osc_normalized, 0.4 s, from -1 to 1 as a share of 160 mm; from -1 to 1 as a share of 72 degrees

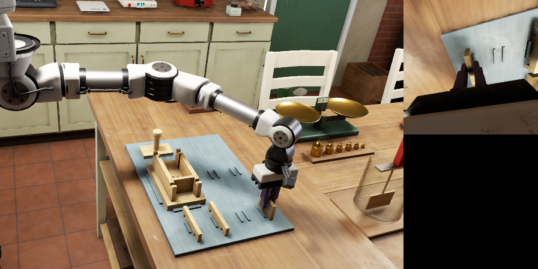R 797 -378 48, 0 0 -100, -99 12 0, 15. Base. Camera 139 -1008 748, 48 72 -50, 87 -49 12

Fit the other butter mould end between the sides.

[0.000, 0.000, 0.021, 0.000, 0.000, 0.000, 1.00, 0.000, 0.000, 0.000]
